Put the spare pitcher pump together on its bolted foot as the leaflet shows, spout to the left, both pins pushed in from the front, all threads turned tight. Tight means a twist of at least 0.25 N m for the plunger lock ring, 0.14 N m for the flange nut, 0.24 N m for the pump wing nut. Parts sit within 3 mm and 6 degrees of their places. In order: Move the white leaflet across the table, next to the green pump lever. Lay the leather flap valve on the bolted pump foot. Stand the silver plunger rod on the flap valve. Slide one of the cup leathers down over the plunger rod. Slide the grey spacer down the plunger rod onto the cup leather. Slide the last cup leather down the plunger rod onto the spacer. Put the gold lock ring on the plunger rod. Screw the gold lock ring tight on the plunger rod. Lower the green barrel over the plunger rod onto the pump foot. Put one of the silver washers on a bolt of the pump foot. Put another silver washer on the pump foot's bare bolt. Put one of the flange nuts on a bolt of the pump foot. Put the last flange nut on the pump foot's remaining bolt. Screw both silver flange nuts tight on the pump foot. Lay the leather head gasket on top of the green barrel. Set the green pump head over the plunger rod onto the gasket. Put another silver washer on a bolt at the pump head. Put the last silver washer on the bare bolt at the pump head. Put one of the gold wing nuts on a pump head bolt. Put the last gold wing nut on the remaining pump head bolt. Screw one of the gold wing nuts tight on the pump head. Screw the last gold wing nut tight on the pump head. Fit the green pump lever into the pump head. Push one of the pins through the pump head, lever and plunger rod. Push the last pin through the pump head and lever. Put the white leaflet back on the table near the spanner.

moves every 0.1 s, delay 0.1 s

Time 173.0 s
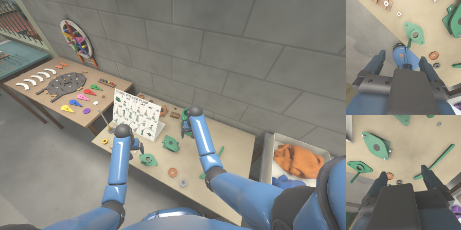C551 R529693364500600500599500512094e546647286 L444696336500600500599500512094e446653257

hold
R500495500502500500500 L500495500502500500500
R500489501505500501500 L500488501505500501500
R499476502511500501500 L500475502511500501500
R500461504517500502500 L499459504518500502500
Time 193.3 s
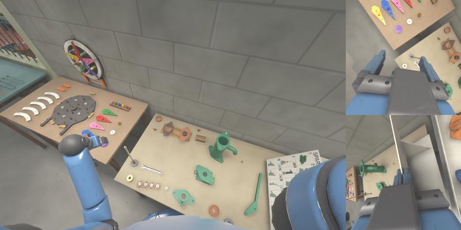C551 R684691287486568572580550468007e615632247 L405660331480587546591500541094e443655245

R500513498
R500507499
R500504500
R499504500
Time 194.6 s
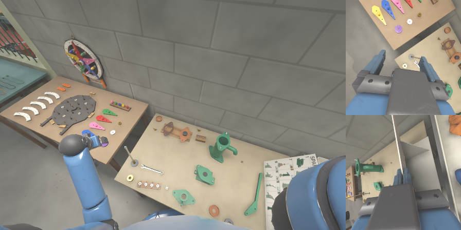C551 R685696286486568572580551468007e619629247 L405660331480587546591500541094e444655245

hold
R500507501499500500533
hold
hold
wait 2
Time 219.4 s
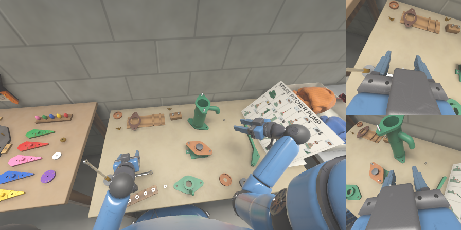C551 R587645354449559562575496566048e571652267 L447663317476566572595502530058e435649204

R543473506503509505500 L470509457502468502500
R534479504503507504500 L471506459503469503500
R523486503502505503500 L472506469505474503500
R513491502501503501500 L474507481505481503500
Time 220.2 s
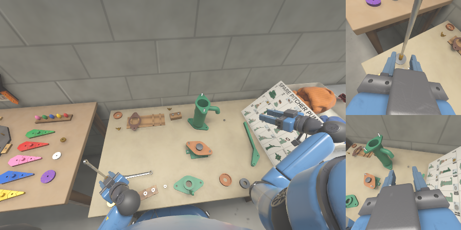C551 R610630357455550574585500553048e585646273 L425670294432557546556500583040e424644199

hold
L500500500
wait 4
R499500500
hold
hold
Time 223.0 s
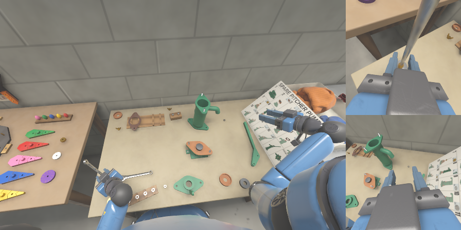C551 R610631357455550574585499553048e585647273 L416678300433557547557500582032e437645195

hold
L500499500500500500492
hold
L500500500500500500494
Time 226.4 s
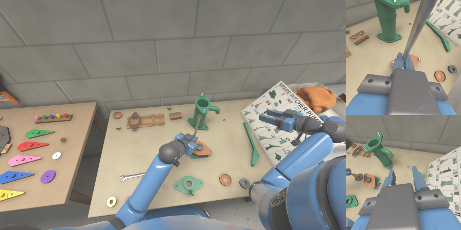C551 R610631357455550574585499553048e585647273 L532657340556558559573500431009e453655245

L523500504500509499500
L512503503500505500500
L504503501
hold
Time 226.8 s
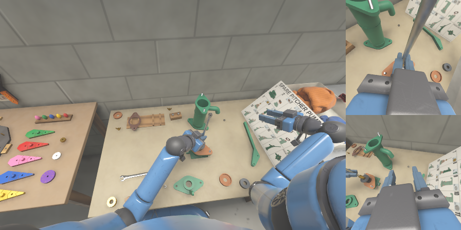C551 R610631357455550574585499553048e585647273 L541658342563558552563500423009e459653252

hold
hold
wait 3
L500501500501500499500
L501504499501501498500
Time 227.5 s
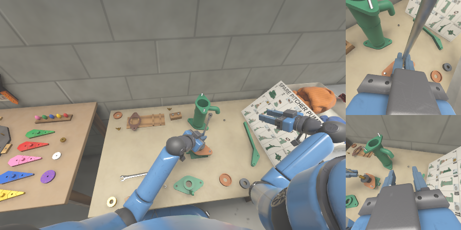C551 R610631357455550574585499553048e585647273 L541658342563557552564500423009e459653252

L500506499501501498500
L500506499501501499500
L500505499501501499500
L500504500
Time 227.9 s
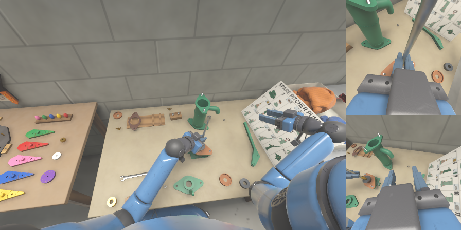C551 R610631357455550574585499553048e585647273 L541661341565555552562500422009e457654250

hold
L500501499
hold
hold
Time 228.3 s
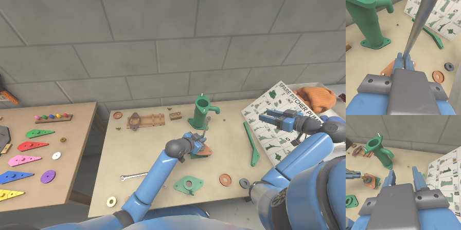C551 R610631357455550574585499553048e585647273 L541662341565555552562500422009e457654250

hold
L500500500500500500521
hold
hold
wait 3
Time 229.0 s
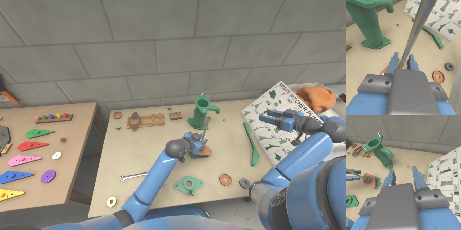C551 R610631357455550574585499553048e585647273 L542662342565555552562500422031e457654250

hold
hold
L494498495
L488496490
L483495487
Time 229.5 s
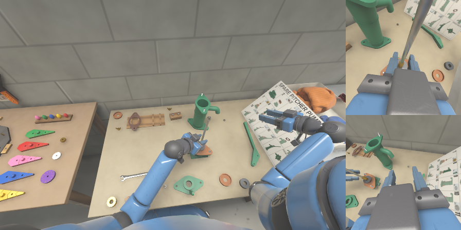C551 R610631357455550574585500553048e585647273 L540662340565555552562500422030e456654249

L479495486
L474498494500498501500
L469501506499495501500
L462506521498491501500
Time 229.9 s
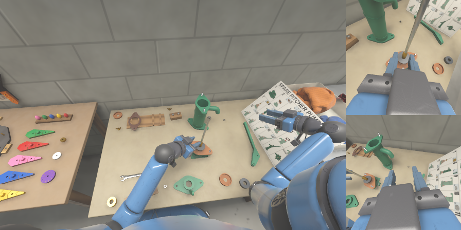C551 R610631357455550574585499553048e585647273 L527661337563556554565500424030e450655242

L456511533498488502500
L453513536497487502500
L451512535497487502500
L450512533497487502500
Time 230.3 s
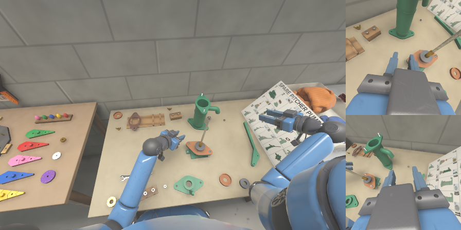C551 R610631357455550574585499553048e585647273 L507666352551560562578499437030e450655244

L449513532497487502508
L447513530497488502500
L447512528498488502534
L448511529498489502500
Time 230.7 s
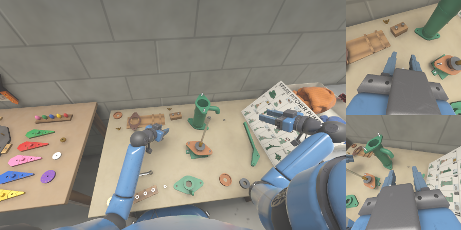C551 R610631357455550574585499553048e585647273 L486671364539563567587498451045e449655248

L448511530498490501526
L448511531498490501500
L448511530497490501500
L449509530497489501500
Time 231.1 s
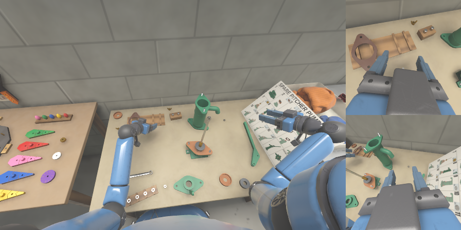C551 R610631357455550574585499553048e585647273 L460677379527567570594498466078e446653259

L448507531498488501500
L447506530499487501500
L447505529499487501500
L445503527498487501500
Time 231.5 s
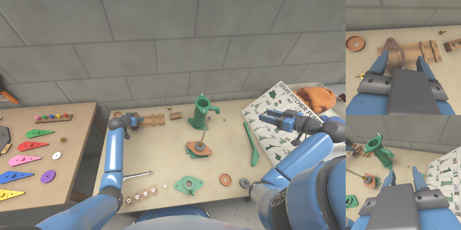C551 R610631357455550574585499553048e585647273 L436680392513569572599498484078e441648271

L444502525499487501500
L446502521499488501500
L449503518499488501500
L457505515499490501500
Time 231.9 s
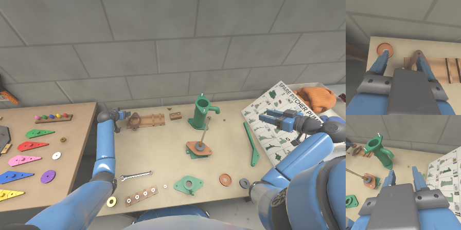C551 R610631357455550574585499553048e585647273 L412681401499570571600499503078e434642282

L468507512499493501500
L481507508
L492506504500498501500
hold
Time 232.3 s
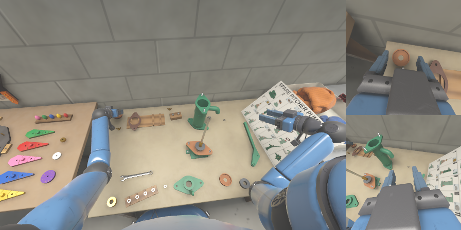C551 R610631357455550574585499553048e585647273 L403685405493571570600500510078e430638288

L500500500
hold
hold
L500500500
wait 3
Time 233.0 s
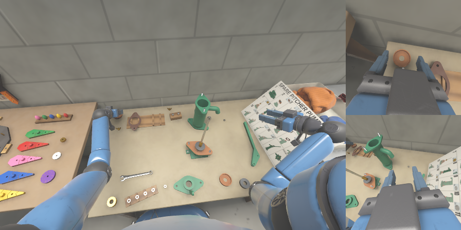C551 R610631357455550574585499553048e585647273 L402685405493571570599500510078e430638288

L500503502
L500508504
L499512506
L499514507
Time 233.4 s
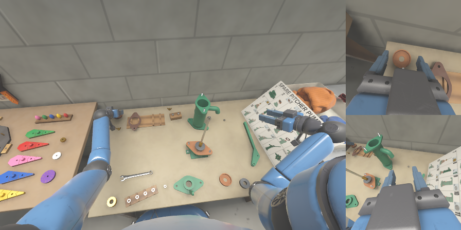C551 R610631357455550574585499553048e585647273 L402688407493571570599500510078e430636290

L499513507
L500512505
L500508503
L500504502
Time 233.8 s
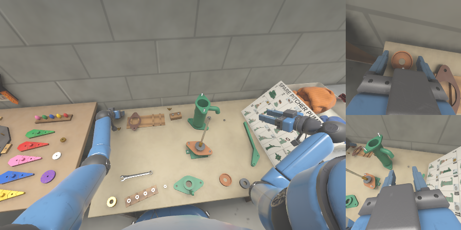C551 R610631357455550574585499553048e585647273 L402694409493571570599500510078e429633294

L500501501
L500501499
hold
L499500500500500500494
hold
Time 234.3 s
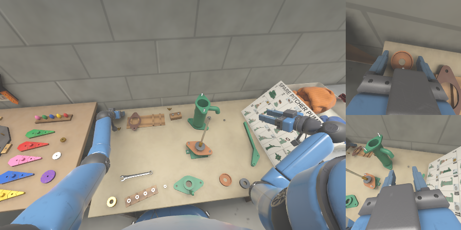C551 R610631357455550574585499553048e585647273 L402694410493571570599500510078e429632294

L500499500
L500499500500500500494
hold
L500500500500500500494
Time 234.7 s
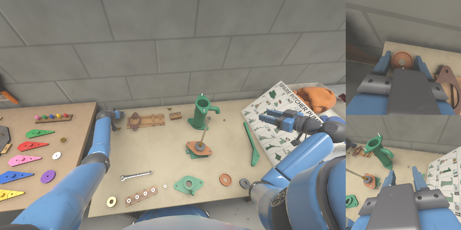C551 R610631357455550574585499553048e585647273 L402694410493571570599500510067e429632295

hold
L500500499500500500494
hold
hold
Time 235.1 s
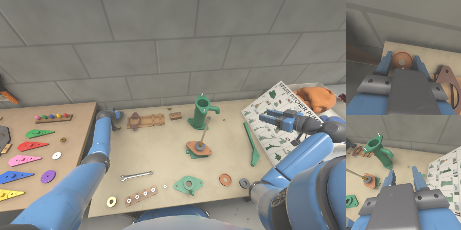C551 R610631357455550574585499553048e585647273 L402694410493571570599500510060e429632294

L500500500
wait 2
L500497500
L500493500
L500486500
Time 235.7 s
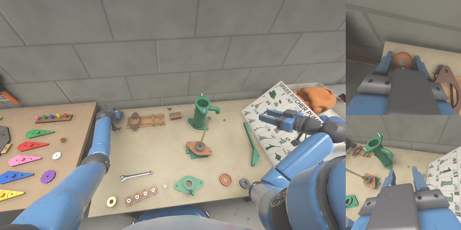C551 R610631357455550574585499553048e585647273 L402693410493571570599500510060e429632294

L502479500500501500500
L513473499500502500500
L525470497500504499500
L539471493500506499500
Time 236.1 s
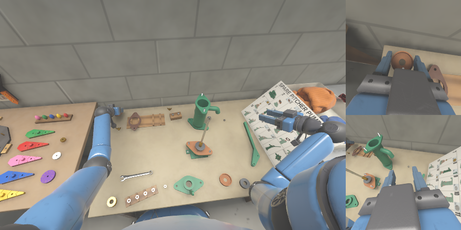C551 R610631357455550574585499553048e585647273 L406683409495571570600500508061e430635292

L548472491500508500500
L550471488500508500500
L548468486500508500500
L547467484500507500500
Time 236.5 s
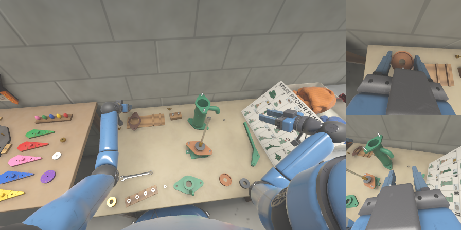C551 R610631357455550574585499553048e585647273 L426670405503571571600500497060e437640286

L546467483500506499500
L543468483500505499500
L540470483500505500500
L534474486500504500500
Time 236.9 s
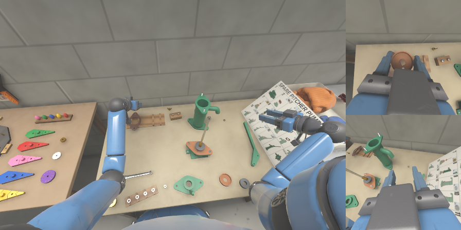C551 R610631357455550574585499553048e585647273 L448654396509570570599499488060e445644281

L526480489500503500500
L517487492
L510492495
L505496498
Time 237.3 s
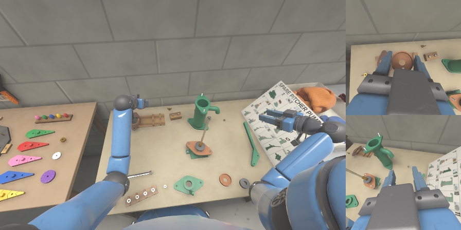C551 R610631357455550574585499553048e585647273 L456647392511570570599499485060e448644281

hold
hold
hold
B498498500
B491494500
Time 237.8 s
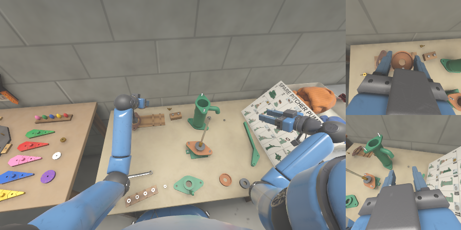C551 R610631357455550574585499553048e585647273 L457647392511570570599499485060e448644281

B482488500
B474482500
B467477500
L502497497 B463474501
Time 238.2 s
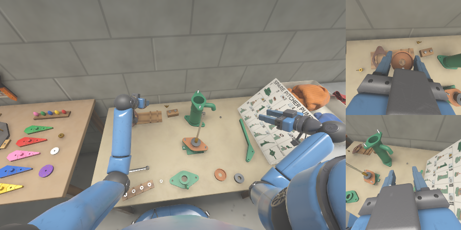C551 R610631357455551573585499553048e584647274 L457648392511571570599499485060e447644282

B461473501
B462474500
B465476500
B470479501
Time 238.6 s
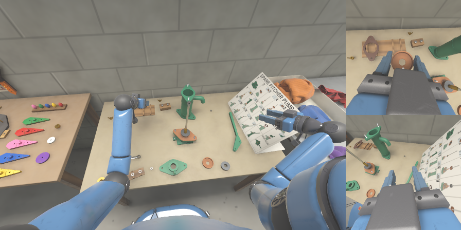C551 R610631357455550574585499553048e583647275 L457647392511570570599499485060e446644283

B476483501
B485489500
hold
L498502503499501500500
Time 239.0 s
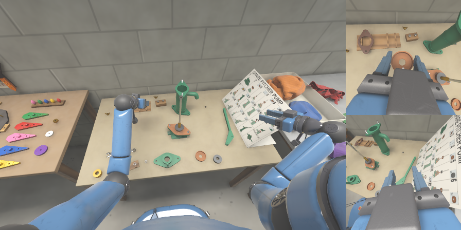C551 R610631357454550574585500553048e584647274 L456647393511570570599500485060e447644282

hold
hold
L501498498
hold
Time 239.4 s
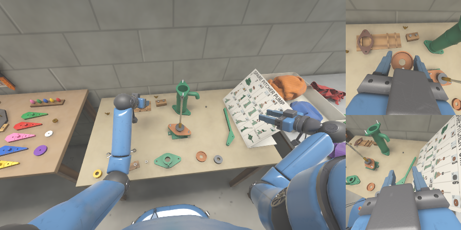C551 R610631357455550574585499553048e585647273 L457647392512571570599499484060e448644281

hold
hold
hold
hold
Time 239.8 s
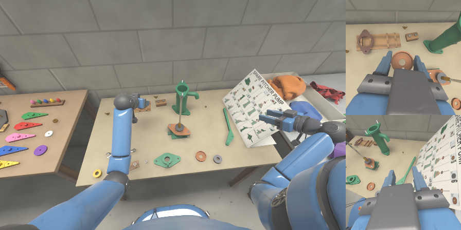C551 R610631357455550574585499553048e585647273 L457647392512571570599500484060e448644281

L505493498500501500500
L511484497500502500500
L519473495499503500500
L527465492499504501500
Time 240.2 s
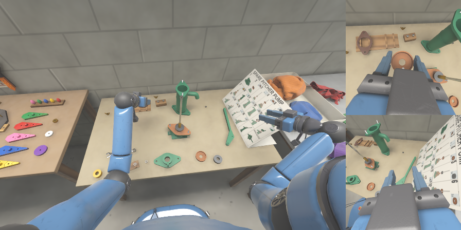C551 R610631357455550574585499553048e585647273 L460643391513571569598500482060e449643282

L533460489499505501500
L536458487499505500500
L539458486499506500500
L541461486499506500500
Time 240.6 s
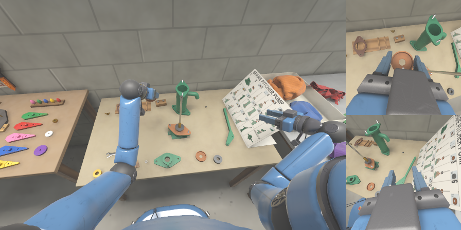C551 R610631357455550574585499553048e585647273 L477622385518572567596500474060e457637291

L544465486500506500500
L546469486501506500500
L547473486501505500500
L545478486502505499500
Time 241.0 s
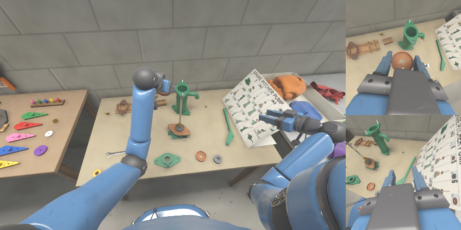C551 R610631357455550574585499553048e585647273 L495610380523572566594501466060e465632295

L539487487502505499500
L530495488501504499500
L517502492
L506506495499501500500
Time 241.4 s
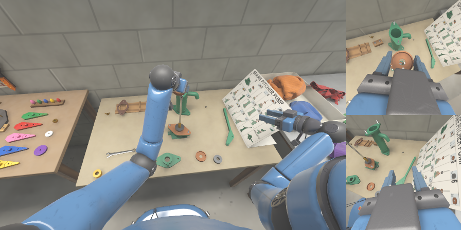C551 R610631357455550574585499553048e585647273 L511605374528570566592500461060e474629294

L502505498
hold
hold
hold
hold
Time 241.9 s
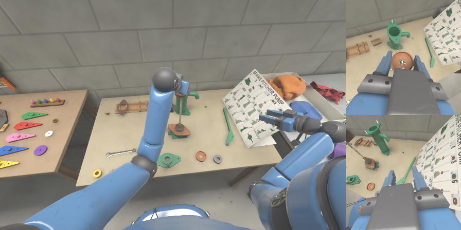C551 R610631357455550574585499553048e585647273 L512607374528571565592500460060e474630293

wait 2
L500503500
L501506500
L502508500
L502510501
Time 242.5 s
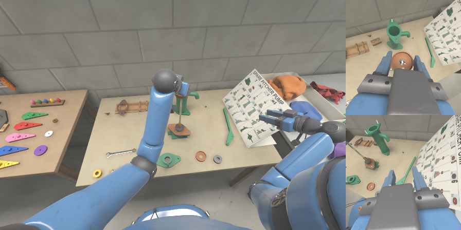C551 R610631357455550574585499553048e585647273 L512609374528571565592500460060e474631292

L501512501
L500513500
L500514499
L500515499
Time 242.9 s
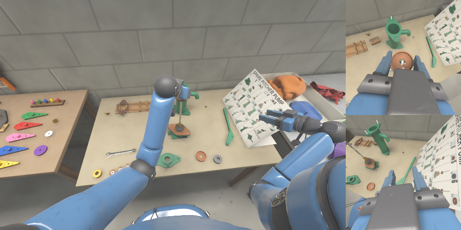C551 R610631357455550574585499553048e585647273 L512615374528571565592500460060e473634289

L500516500
L500520500
L500529500
L500540500
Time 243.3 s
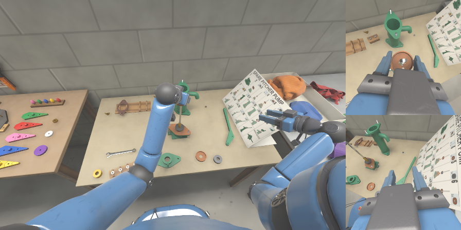C551 R610631357455550574585499553048e585647273 L513625374528571565592500460060e470638284

L500546499
L499548499
L499548500
L500547500
